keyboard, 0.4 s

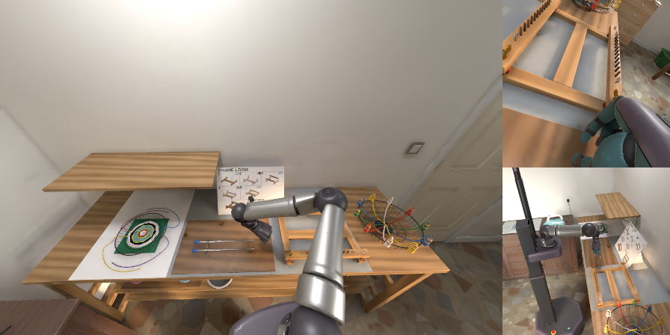R 56 786 472, -6 98 17, 97 9 -20, 6, tips 15 32 124, 16 62 125, 7 44 75, -10 40 66, -21 39 60. Base. Camera 888, 0 60 80, 100 0 0

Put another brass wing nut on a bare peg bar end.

> a51 f13 w30 i1 q29 l4 x1
